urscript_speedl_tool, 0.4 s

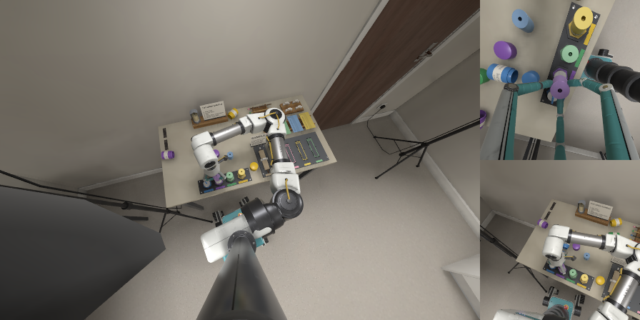R -137 888 242, 0 100 0, 8 0 -100, 33, tips 0 -23 199, 20 12 199, -20 12 199. Camera 1016, 0 93 36, 100 0 0

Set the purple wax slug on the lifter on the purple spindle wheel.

speedl(in_tool([-0.001, -0.001, 0.021, 0.00, 0.00, 0.00]), a=5)
rq_move(228)
set_thumb([0.000, 0.000, 0.000])
set_index([0.000, 0.000, 0.000])
set_middle([0.000, 0.000, 0.000])
